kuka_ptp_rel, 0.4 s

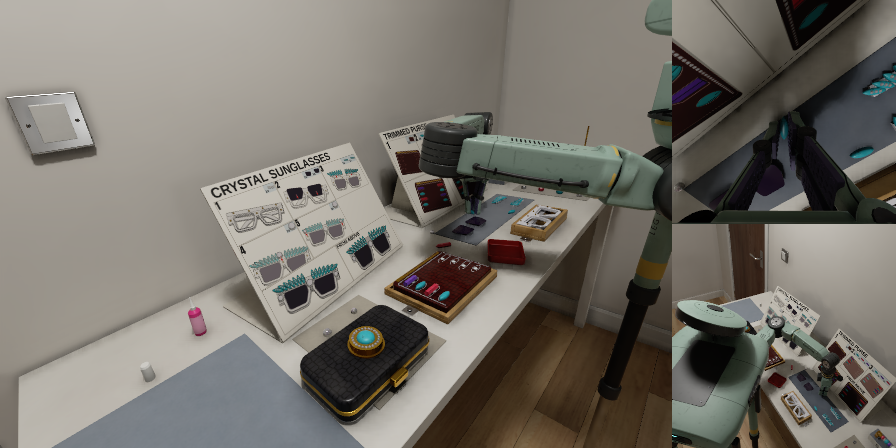R joints 15 99 89 108 81 88 -41, 390 -448 17, 0 0 -100, -99 -13 0, 10. Torso joints 594. Base. Camera 734 513 401, 7 -92 -39, -99 -4 -10

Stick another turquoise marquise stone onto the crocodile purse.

PTP_REL {A1 -4.70, A2 3.43, A3 -6.16, A4 2.40, A5 -5.34, A6 3.99, A7 5.47}
GRIP(7.5)
